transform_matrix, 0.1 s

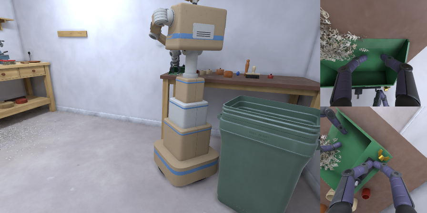R 482 -158 955, 0 0 -100, 98 -21 0, 0, tips 0 -9 145, 0 6 146. L 382 -84 879, 36 -35 -86, 70 71 1, 31, tips 0 25 146, 0 -23 146. Base. Camera -1212 881 1116, 85 -42 -32, -44 -90 2
right matrix: 0.205 0.979 0.000 0.482 0.979 -0.205 -0.001 -0.158 -0.001 0.000 -1.000 0.955; gripper: 0.000; thumb: 0.000 -0.009 0.145; index: 0.000 0.006 0.146
left matrix: -0.612 0.702 0.363 0.382 0.608 0.712 -0.351 -0.084 -0.505 0.006 -0.863 0.879; gripper: 0.031; thumb: 0.000 0.025 0.146; index: 0.000 -0.023 0.146
base: 0.000 0.000 0.000

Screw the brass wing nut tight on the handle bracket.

right matrix: 0.023 1.000 -0.001 0.483 1.000 -0.023 0.000 -0.158 0.000 -0.001 -1.000 0.963; gripper: 0.021; thumb: 0.000 -0.019 0.146; index: 0.000 0.018 0.146
left matrix: -0.616 0.703 0.355 0.381 0.611 0.711 -0.348 -0.083 -0.498 0.002 -0.867 0.873; gripper: 0.044; thumb: 0.000 0.030 0.148; index: 0.000 -0.030 0.149
